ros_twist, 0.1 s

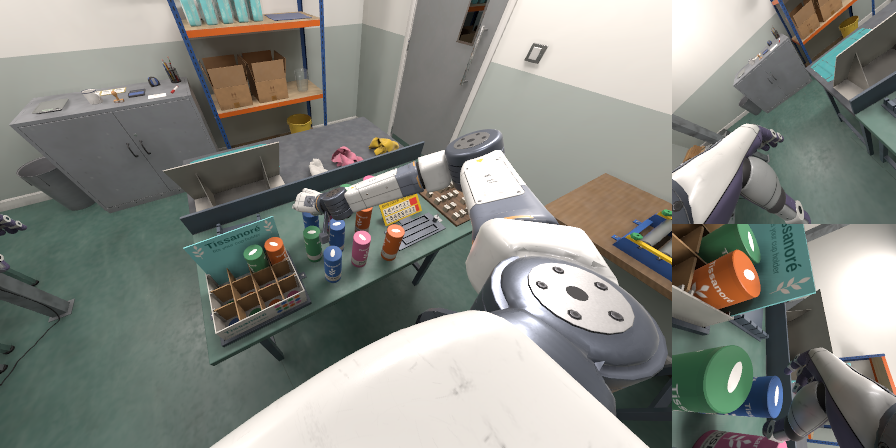R 640 -258 160, 50 -32 -81, 68 72 14, 50, tips 15 3 125, 15 91 125, 6 43 74, -10 41 66, -22 39 60. L 712 396 350, 0 0 -100, -100 0 0, 96, tips 15 12 123, 21 -106 124, 4 -106 125, -13 -107 122, -28 -104 102. Base. Camera 115 -41 737, 55 -35 -76, -53 -85 0

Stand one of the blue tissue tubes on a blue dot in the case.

right_twist: {linear: {x: -0.001, y: 0.000, z: -0.054}, angular: {x: 0.00, y: 0.00, z: 0.00}}
right_gripper: {position: 0.049}
right_thumb: {thumb_x: 0.000, thumb_y: 0.000, thumb_z: 0.000}
right_index: {index_x: 0.000, index_y: 0.000, index_z: 0.000}
right_middle: {middle_x: 0.000, middle_y: 0.000, middle_z: 0.000}
right_ring: {ring_x: 0.000, ring_y: 0.000, ring_z: 0.000}
right_little: {little_x: 0.000, little_y: 0.000, little_z: 0.000}
left_twist: {linear: {x: 0.000, y: 0.000, z: 0.000}, angular: {x: 0.00, y: 0.00, z: 0.00}}
left_gripper: {position: 0.096}
left_thumb: {thumb_x: 0.000, thumb_y: 0.000, thumb_z: 0.000}
left_index: {index_x: 0.000, index_y: 0.000, index_z: 0.000}
left_middle: {middle_x: 0.000, middle_y: 0.000, middle_z: 0.000}
left_ring: {ring_x: 0.000, ring_y: 0.000, ring_z: 0.000}
left_little: {little_x: 0.000, little_y: 0.000, little_z: 0.000}
cmd_vel: {linear: {x: 0.000, y: 0.000}, angular: {z: 0.00}}
